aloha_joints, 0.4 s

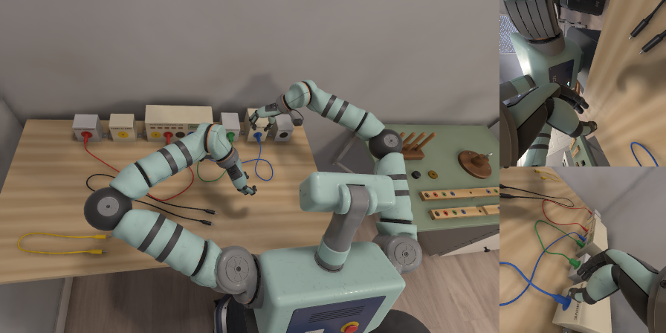R joints 136 38 -97 65 -61 64 132, 641 61 921, 0 0 -100, 24 97 0, 26, tips 13 20 104, 18 59 105, 4 59 105. L joints 126 94 -84 124 -48 84 23, 413 141 931, 26 -61 -75, 96 24 14, 26, tips 13 -20 104, 18 -59 105, 3 -59 105. Torso joints 67. Base. Camera 2 339 1653, 53 -24 -81, -15 -97 19
[2.202, 1.637, -1.461, 2.166, -0.841, 1.472, 0.402, 0.32, 0.013, -0.020, 0.104, 0.018, -0.059, 0.105, 0.003, -0.059, 0.105, 2.367, 0.666, -1.691, 1.129, -1.059, 1.122, 2.304, 0.33, 0.013, 0.020, 0.104, 0.018, 0.059, 0.105, 0.004, 0.059, 0.105, 0.067, 0.000, 0.000, 0.000]

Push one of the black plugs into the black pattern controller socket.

[2.311, 1.550, -1.518, 2.108, -1.275, 2.089, 0.088, 0.33, 0.012, -0.019, 0.104, 0.018, -0.059, 0.105, 0.004, -0.059, 0.105, 2.365, 0.666, -1.691, 1.129, -1.059, 1.122, 2.303, 0.33, 0.013, 0.019, 0.104, 0.018, 0.059, 0.105, 0.004, 0.059, 0.105, 0.067, 0.000, 0.000, 0.000]
